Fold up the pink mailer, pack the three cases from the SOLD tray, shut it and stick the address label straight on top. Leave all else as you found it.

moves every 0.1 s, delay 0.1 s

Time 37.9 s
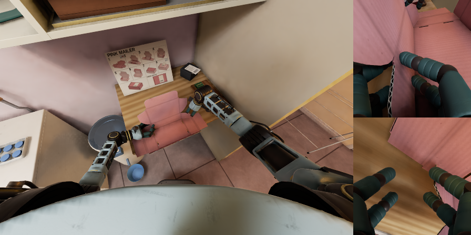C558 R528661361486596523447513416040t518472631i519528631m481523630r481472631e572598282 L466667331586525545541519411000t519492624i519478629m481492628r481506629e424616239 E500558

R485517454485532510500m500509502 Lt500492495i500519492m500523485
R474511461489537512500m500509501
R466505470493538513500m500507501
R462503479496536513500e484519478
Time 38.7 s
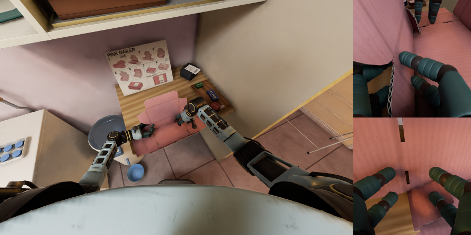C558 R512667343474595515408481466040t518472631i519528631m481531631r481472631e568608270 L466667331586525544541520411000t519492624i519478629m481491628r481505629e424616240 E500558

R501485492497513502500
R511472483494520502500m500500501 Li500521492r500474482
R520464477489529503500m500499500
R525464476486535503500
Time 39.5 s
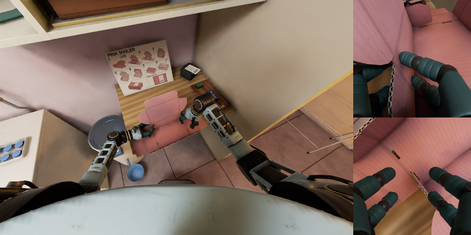C558 R520654334475596511407473524040t518472631i519528631m481529631r481472631e571611263 L466667331586524544541519411000t519492624i519478629m481491628r481505629e424616240 E500558

R539499481484542503500
R539501481484542503500e500509477
R539501481484542503500
R539502482485542504500 L501500499
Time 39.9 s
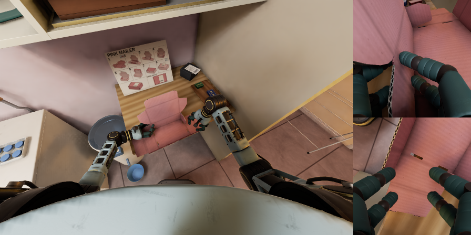C558 R530653330475597507425476561040t518472631i519528631m481529631r481472631e572614256 L466667331586524544541519411000t519492624i519478629m481491628r481505629e424616240 E500558

R536510485486540503500
R531521489487535503500
R519535496491525502500
R507543505
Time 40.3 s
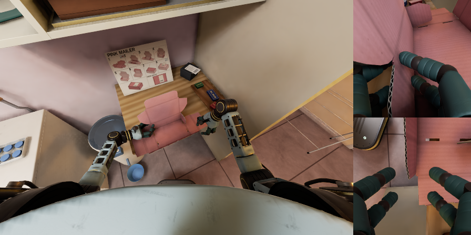C558 R542656325473596503462487592040t518472631i519528631m481529631r481472631e572616250 L466667331586525544541520411000t519492624i519478629m481491628r481505629e424616240 E500558

R495536517497505499500
R485522527497501498500
R477509533496499497500
R472503533495499497500
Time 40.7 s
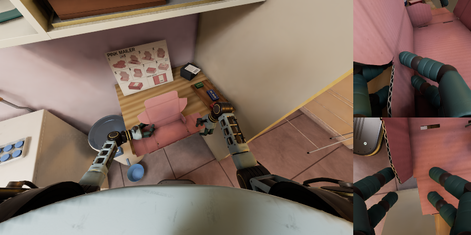C558 R541667328473596500470491595040t518472631i519528631m481529631r481472631e569616253 L466667331586525545541520411000t519492624i519478629m481491628r481505629e424616240 E500558

R466501527494498497500
R461501519493498496500
R459500506494498497500
R459500494496498497500
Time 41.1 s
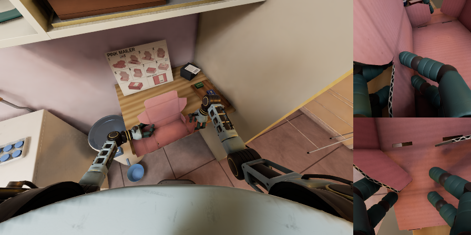C558 R530668338476597492467500595041t518471631i519528631m481529631r481472631e562611266 L466667331586525545541520411000t519492624i519478629m481491628r481505629e424616239 E500558

R465499482
R473499475
R481500471
R487500472 Lt499493496i501521492m501524485r501475483
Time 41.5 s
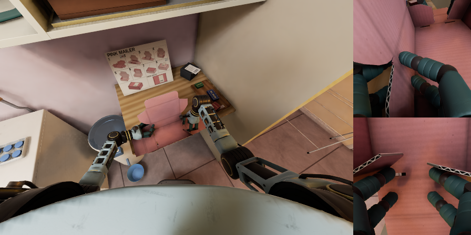C558 R520668333479597490466503594040t518472631i519528631m481529631r481472631e556610267 L466667331586524544540520411000t519492624i519478629m481491628r481505629e424616239 E500558

R492500478i500500501 Li501521492
R496498488 Li501521492
R497488501 Li501521492
R499475511500501501500t501500500 Li501521492
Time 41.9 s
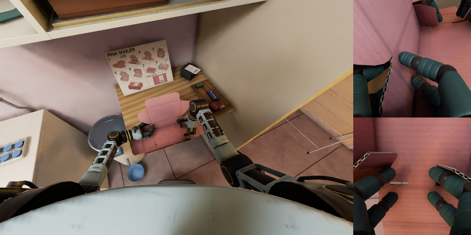C558 R517668328479597490466502594040t518472631i519528631m481529631r481472631e556613261 L466667331586525544540520411000t519491624i519478629m481491628r481505629e424616240 E500558

R504461517503501502500 Li501521492
R510454518506502503500
R511463513
hold
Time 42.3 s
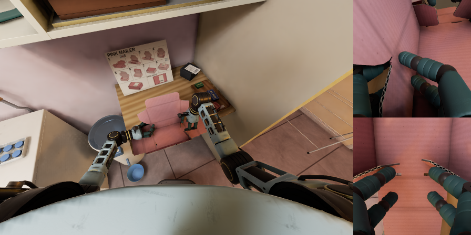C558 R518659332477597492467500594039t519472631i519528632m481529631r481472631e556612264 L466667331586525544540519410000t519491624i519478629m481491628r481505629e424616240 E500558

Rt499500500
hold
hold
hold
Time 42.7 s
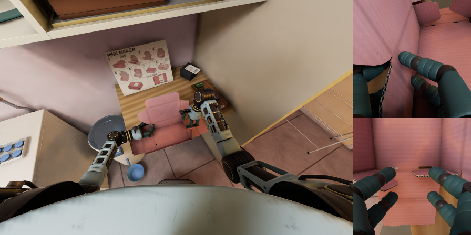C558 R520653334476597495468496595040t518472631i519528632m481529631r481472631e557612264 L466667331586525544540520411000t519491624i519478629m481491628r481505629e424616240 E500558

hold
hold
R522505486504502505500t500493500i500507500m500506500r500493500 L501500499502499501500
R543511472509504509500t500490500i500510500m500509500r500490500 L501500499503499502500
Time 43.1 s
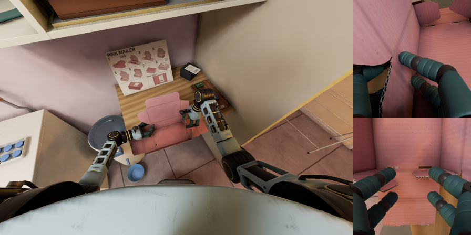C558 R520653334476597495468496595040t518472631i519528632m481529631r481472631e557612264 L466667331586525544540520411000t519491624i519478629m481491628r481505629e424616240 E500558

R563517459513506513500 L501500498
R570521455516507515500r500494500e538517412 L502500498504500503500i501522491
R565528457522509517500t500497500 L502501498504500503500i501522491m501525484
R557537462528512519500 L502501498504500503500i501522491
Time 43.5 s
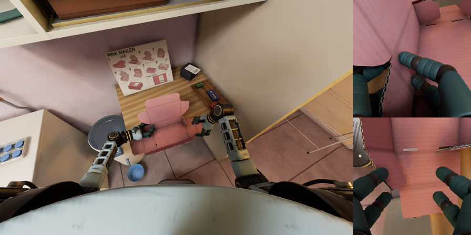C558 R534657325465593507474483595057t518464631i519537632m481537631r481464631e567618246 L466667331586525545540522411000t519491624i519478629m481491628r481505629e424616239 E500558

R545547470532515519500 L501501498504500503500i501522491
R536555478533516517500 L501501498504500503500
R525563488530516514500 L501501498504500504500
R515564496525514510500e483499486 L502501499504500504500
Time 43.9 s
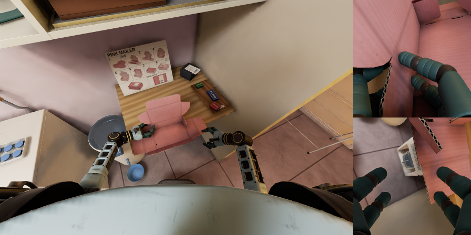C558 R548670316449577538492452587060t518462631i519538632m481538631r481462631e570617220 L466667331585526546540527412000t519491624i519478629m481491628r481505629e425617238 E500558

R507550505517511506500e485503504
R500530512
R495513518
R493502520
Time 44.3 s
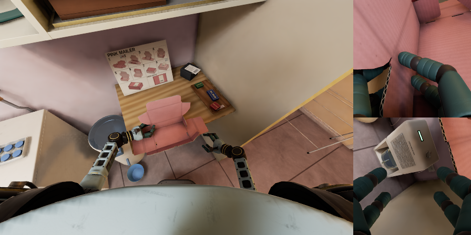C558 R551686318449561560508433574060t518462631i519538632m481538631r481462631e566617217 L467667331584526547539531413000t519491624i519478629m481491628r481505629e425617237 E500558

R494489515498500502500
R496475509496499505500
R495465502494498507500i500501499
R493460498492497508500 L500501499
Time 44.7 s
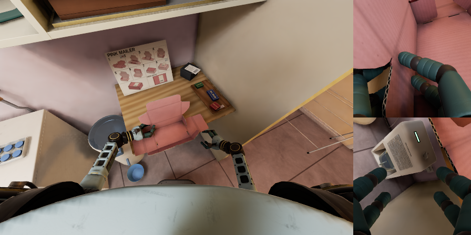C558 R549682322447561559510435575059t518462631i519537632m481538631r481462631e566618221 L467667331584526547539531413000t519491624i519478629m481491628r481505629e425617237 E500558

R489460494490496508500
R485461492488494508500
R480464490488494508500i500503500
R476468488488494508500i500504500
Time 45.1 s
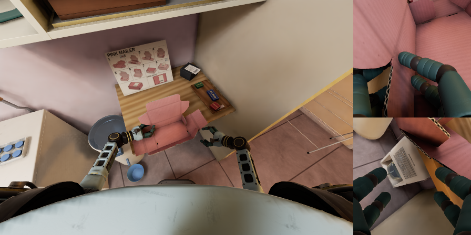C558 R546672321441562552512443581058t518462631i519536631m481538631r481462631e568617219 L467667331584526547539531413000t519491624i519477629m481491628r481505629e425617237 E500558

R472474487490494507500e496500499
R468480486492495506500
R466485486494496506500i500503501
R466489486495497505500i500503501
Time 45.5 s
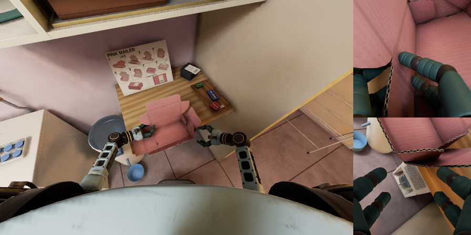C558 R538663317434562541511453588060t518462631i519538630m481538631r481462631e568617219 L466667331584526547539531413000t519491624i519478629m481491628r481505629e425617237 E500558

R474493489
R485496493498498502500
R493498497 Lr500475484
Ri500501500
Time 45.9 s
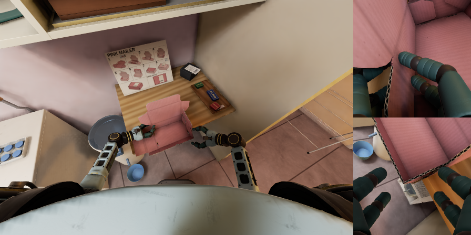C558 R530660313430561537510458590062t518462631i519540631m481538631r481462631e565617217 L467667331584526547539531413000t519491624i519478629m481491628r481505629e425617237 E500558

hold
Ri500499500
R499500501
R497500508500498500500
R495500517500497500500
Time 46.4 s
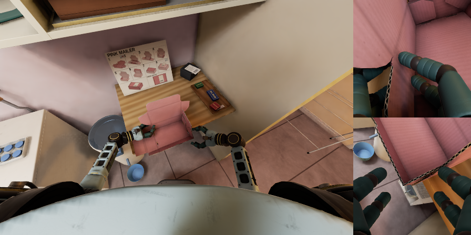C558 R529660313430561536510458590062t518462631i519539631m481538631r481462631e565617218 L467667331584526547539531413000t519491624i519478629m481491628r481505629e425617237 E500558

R493500525500496500500
R491500529500495499500i500499500
R488499527500493499500t500501500
R484499524499491498500
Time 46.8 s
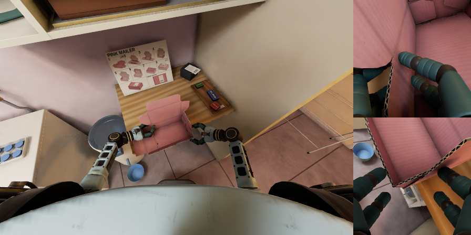C558 R528660318428561534507458590062t518461631i519539631m481538631r481462631e566618225 L467667331584526547539531413000t519491624i519478629m481491628r481505629e425617237 E500558

R484499520497489493500i500499500
R484501515496488486500
R487502511496488478500
R489504507498489473500t501502500i500497500
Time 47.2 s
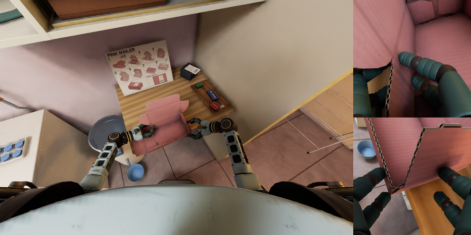C558 R523660326428565525495460592063t518461631i519540631m481538631r481462631e566619236 L466667331584526548539531413000t519491624i519477629m481491628r481505629e425617237 E500558

R492508506500490470500t501503500
R494512505502492468500t500504500
R496517504504492468500t500505500i500496501
R497524503506492468500t499504500i500493501m500496499r500504500
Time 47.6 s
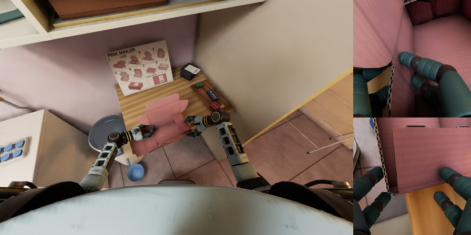C558 R522661329447583518475464590066t519460631i519541630m481538631r481462631e568618245 L466667331584526548539531414000t519491624i519477629m481491628r481505629e425617238 E500558

R499530502508491469500t500507500i500486501m500490499r500510499e493500508
R503528503509490471500t500508499i500480500m500486498r500515498
R507518500509486477500t500505500i500487500m500492499r500509499
R510508500507481483500t500506499i500491499m500494499r500506499
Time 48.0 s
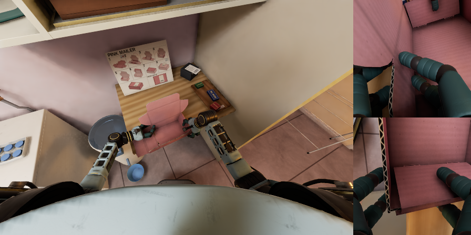C558 R522668329474594521456469584054t519464631i519535631m481530631r481470630e567618247 L467667331584526547539531413000t519491624i519477629m481491628r481505629e425617237 E500558

R512501500506477487500t500505500i500495500m500497500r500502500
R513498501504476488500t500497500i500507500m500509501r500490501
R513496501504476488500t500493501i500511501m500513501r500487501
R513495501503476487500t500492501i500512500m500512501r500488501
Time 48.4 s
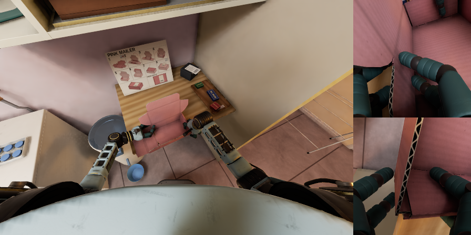C558 R524670329485596524437472572043t519470630i519529630m481525630r481475630e570617249 L467667331584526547539531413000t519491624i519477629m481491628r481505629e425617237 E500558

R511494503503477486500i500509500
R509493505503477485500m500504500
R508492507502478484500
R507493507502479485500i500499500m500504500
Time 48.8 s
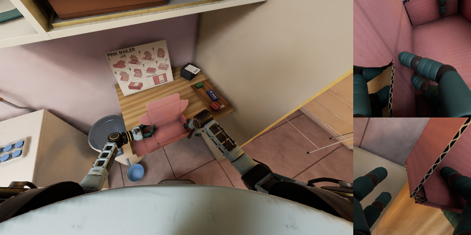C558 R528669330493597524416482551064t519462631i519543631m481536631r481463631e574615253 L467667330584526547539531413000t519491624i519477629m481491628r481505629e425617237 E500558

R504498504500487492500i500497500
R501505501499496501500i500495500m500505500
R499511498498502508500i500491501
R498514498498504512500i500489501m500506500
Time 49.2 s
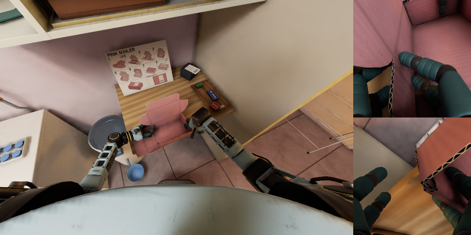C558 R530668332500597525407491536069t519462631i519547631m481535631r481462631e575614256 L466667330584526547539531413000t519491624i519477629m481491628r481505629e425617237 E500558

R498517499498502513500i500488500
R498519500498499513500i500488500m500504500
R499518501499496512500i500488500
R500518501500495510500i500488500
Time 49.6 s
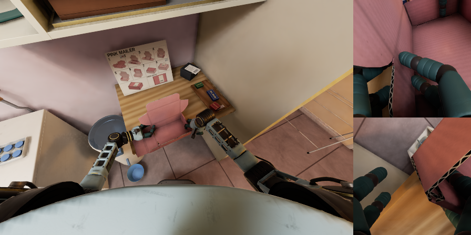C558 R529672332486596523410478539065t519462631i519543631m481540631r481462631e576614254 L467667331584526547539531413000t519491624i519477629m481491628r481505629e425617237 E500558

R501519501501495508500i500488500m500501500
R502520501501496505500m500500499
R503519500500496502500i500488500m500499499
R504518500i500488501
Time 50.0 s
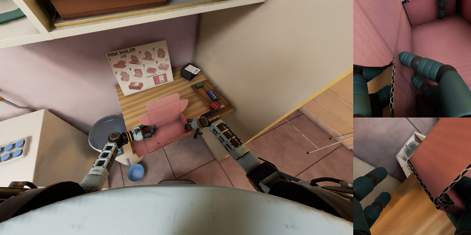C558 R528674334474594523412467535062t519462631i519541630m481541631r481462631e578614254 L467667331584526547539531413000t519491625i519477629m481492628r481506629e426617238 E500558

Ri500486502m500498500
R504517499499498498500m500498500
Ri500484502m500498500
Ri500483502m500498500
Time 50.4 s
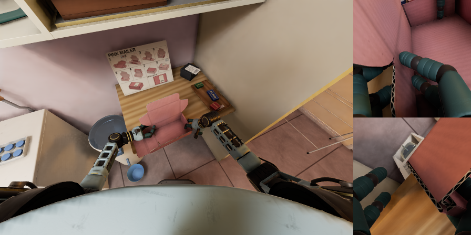C558 R528674334471593524413465534065t519462631i519543630m481540631r481462631e579614255 L467667331584526547539531413000t519492625i519478629m481492628r481506629e426617239 E500558

Ri500481502
Ri500481502m500497500
Ri500480502
Ri500480501 Lt500494496i500520493m500522486r500477485
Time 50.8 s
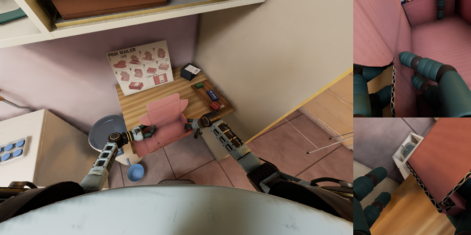C558 R528674334471593524413464534064t519462631i519542631m481539631r481462631e579614255 L467667331584526547539531413000t519492625i519478629m481492628r481506629e426617239 E500558

R504513496496504497500i500480501 L500500505496500498500t500497498i500509497m500511494r500489494
R503507492492512498500i500479501 L499499507491500494500t500501500i500499500m500499500r500501500
R501500489489520498500 L497497508486501490500t500502500i500497500m500497500r500503500
R500493488488523499500 L495496508483501488500t500504500i500495500m500496500r500504500
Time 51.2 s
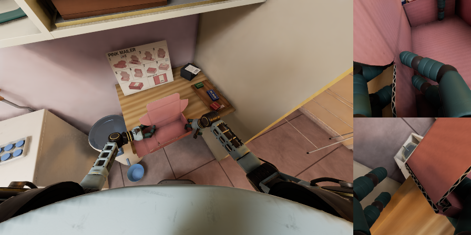C558 R528674334472593523414465537061t519462631i519539631m481538631r481462631e578614254 L467667331585526547539529413000t519492625i519477629m481491628r481506630e426617239 E500558

R500482489488520497500i500486499 L479492498485501490500t500522503i500486501m500486501r500515501
R500470492488514496500i500489499 L458486484t499532503i500484501m500476502r500519501
R498460496489508495500i500496499m500501500 L441482471498502500500t499531503i500489501m500480502
R497455497489504494500i500507500 L435479464505504506500t500517502i500497501m500492501r500510500
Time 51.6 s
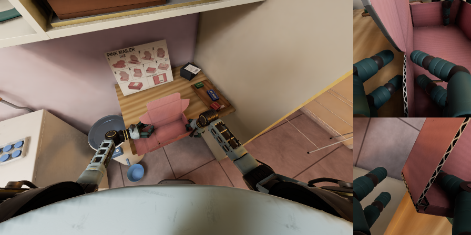C558 R527670328479596516425473560045t519462631i519523632m481536631r481462631e574615251 L461665330588523542541509409028t519512628i519467630m481479629r481517631e421615239 E500558

R495456498490499494500i500513500 L445481467513508514500t500505502i500504501m500501501
R492459500491494493500i500514500m500501500 L461483474520513523500i500508500
R487469501494485494500i500510499 L476486480525517530500i500509501
R482480502499476494500 L486488484527519533500i500506500r500501500e474483480
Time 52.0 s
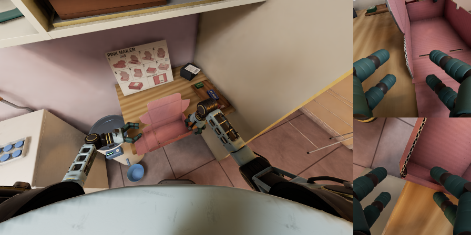C558 R527657328485599506424484563054t519462631i519532632m481537631r481462631e572613259 L444659321587530539533522408046t518528631i519466631m481471631r481527631e412612231 E500558

R478490502503469495500m500501500 L490489485528520534500
R476496502505465496500 L492490485528521534500
R475498501506464497500i500501500 L494490487529523533500
R475499501506464497500 L496491490528525532500
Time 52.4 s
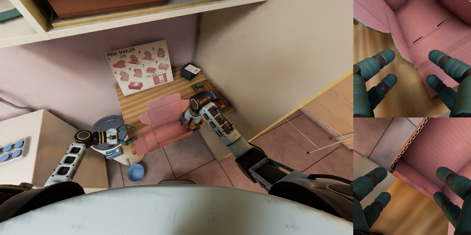C558 R520652329490599503409489540059t519462631i519537631m481537631r481462631e570610266 L439656316580549533502554416040t518528631i519471631m481472631r481528631e404606225 E500558

R475499502506464497500 L499492494527528530500
R476499502506464497500 L501494496525530529500
R476499502506463497500 L502495499524533527500
R476499502506463498500 L503495501522534526500
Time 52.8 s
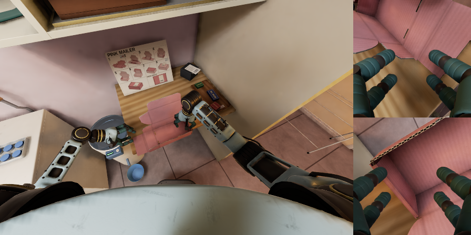C558 R512652330492600505400492502060t519462631i519538631m481538631r481462631e568608271 L438654314570565529460570440040t518528631i519471631m481472631r481528631e399602223 E500558

R475499502507463498500 L505496503521536525500
R475500502507464498500 L506497504520537525500
R477507502506467498500 L508497505519539524500
R481517501505472498500 L508497506517539524500
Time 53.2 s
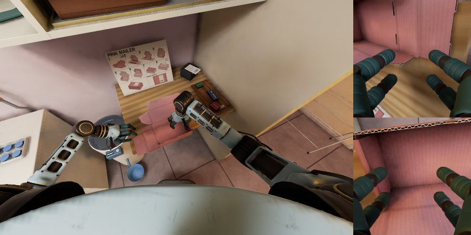C558 R506652331492599508405495468060t519462631i519538631m481538631r481462631e566605275 L439654314561576523430566473040t518528631i519471631m481472631r481528631e395599227 E500558

R487528500503480498500 L509498507516540524500
R492535500 L509498508515540524500
R497538499501495500500 L510499508515541523500
R500538499 L511499509514541523500
